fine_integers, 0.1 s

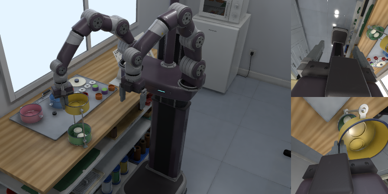R 465 -314 247, -2 1 -100, -87 49 2, 7. L 410 57 387, 0 0 -100, 0 -100 0, 94. Base. Camera 1352 652 1174, -72 -41 -56, -51 86 4
46542,-31396,24682,15783,-27060,-312,693,40998,5712,38682,-31401,0,32,9400,0,0,0

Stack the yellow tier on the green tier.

46528,-31394,24213,15772,-27044,-354,0,41011,5712,38676,-31410,0,16,9400,3,0,0
